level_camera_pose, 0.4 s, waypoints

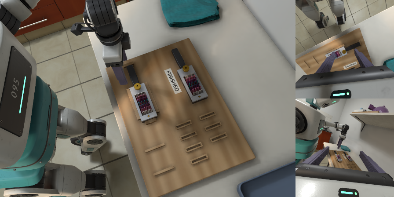R -195 518 -24, 19 7 98, 95 -27 -17, 128. L -146 681 425, 0 100 0, -5 0 100, 80. Camera 849, -9 90 42, 100 10 0
R451629244519507598595473483128 L464670356500600500495500600080

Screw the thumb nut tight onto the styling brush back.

R451629244520507598595473483128 L462667357500600501484499599080
